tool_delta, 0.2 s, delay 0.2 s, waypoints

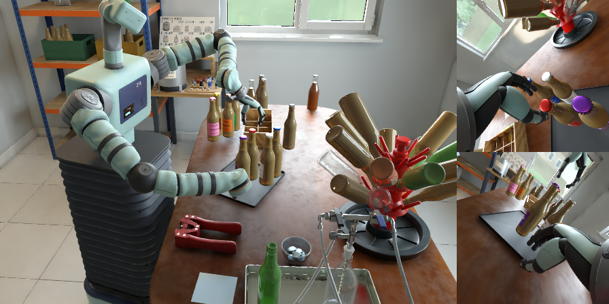R 30 802 1126, -11 95 29, 35 -24 90, 30, tips 12 18 104, 20 61 105, 5 61 106. L 93 632 1365, 0 100 -1, -100 0 -7, 46, tips 12 -10 104, 20 -68 105, 6 -69 105. Base. Camera 899, 0 49 87, 100 0 0

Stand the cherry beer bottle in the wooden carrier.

R500500500500500500499t500501500i500499500m500499500 L496499502500499494501t500500500i500501500m500500500 B500501500
